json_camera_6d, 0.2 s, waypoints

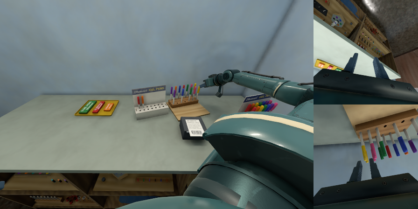R 323 -129 726, -24 7 97, -95 17 -25, 23. L -468 236 280, -21 52 83, -86 29 -41, 46. Base. Head -40 36. Camera 494, 0 -81 -58
{"right": {"position": [0.323, -0.129, 0.726], "rotation": [0.185, 0.983, -0.022, -0.952, 0.173, -0.252], "gripper": 0.023}, "left": {"position": [-0.468, 0.236, 0.280], "rotation": [0.454, 0.802, -0.388, -0.865, 0.292, -0.409], "gripper": 0.046}, "base": [0.000, 0.000, 0.000], "head": [-0.698, 0.621]}

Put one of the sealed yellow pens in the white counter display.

{"right": {"position": [0.316, -0.126, 0.757], "rotation": [0.180, 0.983, -0.030, -0.953, 0.167, -0.253], "gripper": 0.023}, "left": {"position": [-0.468, 0.236, 0.281], "rotation": [0.451, 0.803, -0.390, -0.866, 0.288, -0.408], "gripper": 0.046}, "base": [0.000, 0.000, 0.000], "head": [-0.698, 0.621]}
